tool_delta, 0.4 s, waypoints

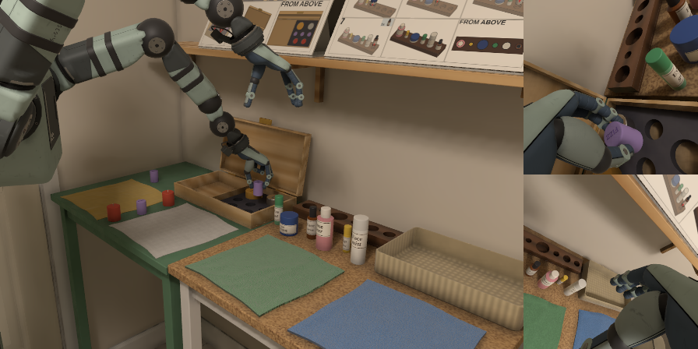R 22 162 946, 0 100 0, 96 0 27, 81, tips 13 -10 103, 18 89 104, 3 90 105, -11 90 102. L -6 456 1281, 1 100 0, -99 1 -17, 21, tips 13 -22 104, 21 -56 105, 5 -56 105, -8 -36 47. Base. Camera 1339, 0 32 95, 100 -1 0

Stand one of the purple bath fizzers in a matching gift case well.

R500500500500500500500 L521482516500501500485t501487497i499507498m500505498r500500500
